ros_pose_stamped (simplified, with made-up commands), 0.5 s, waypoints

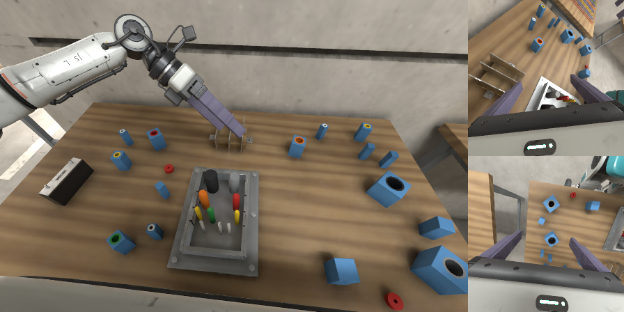R 342 -426 273, 0 0 -100, 0 100 0, 128. L 494 56 159, -12 -69 -71, -71 -44 55, 128. Base. Head 5 52. Camera 145 7 486, 62 6 -78, 10 -100 0
right_pose: {position: {x: 0.3415, y: -0.4262, z: 0.2734}, orientation: {x: 0.000, y: 1.000, z: -0.001, w: 0.000}}
right_gripper: {position: 0.1280}
left_pose: {position: {x: 0.4944, y: 0.0559, z: 0.1586}, orientation: {x: 0.844, y: -0.378, z: 0.092, w: 0.370}}
left_gripper: {position: 0.1280}
base: {forward: 0.0000, left: 0.0000, turn_left: 0.000}
head: {pan: 0.095, tilt: 0.899}

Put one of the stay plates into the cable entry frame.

right_pose: {position: {x: 0.3415, y: -0.4264, z: 0.2732}, orientation: {x: 0.000, y: 1.000, z: 0.000, w: 0.000}}
left_pose: {position: {x: 0.5101, y: 0.0437, z: 0.1392}, orientation: {x: 0.957, y: -0.209, z: -0.024, w: 0.202}}
base: {forward: -0.0001, left: 0.0000, turn_left: 0.000}
